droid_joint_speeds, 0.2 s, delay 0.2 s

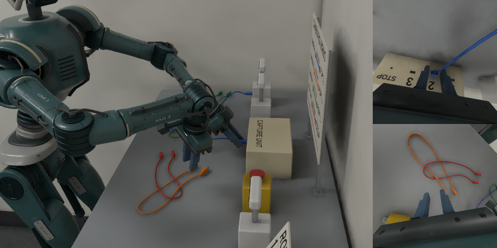R joints 75 40 -76 81 95 -92 0, 500 -195 955, -18 22 -96, -61 74 29, 26. L joints 68 18 -85 81 32 -69 72, 614 46 896, 64 -1 -77, 1 100 0, 27. Torso joints 428. Base. Camera 704 -1265 1587, -17 89 -43, 98 17 -5

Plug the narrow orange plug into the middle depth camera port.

[0.05, -0.33, -0.12, 0.13, -0.28, 0.01, 0.06, 0.76, 0.08, 0.24, 0.08, 0.68, 0.04, -0.44, 0.15, 0.76, 0.000, 0.000, 0.000, 0.00]
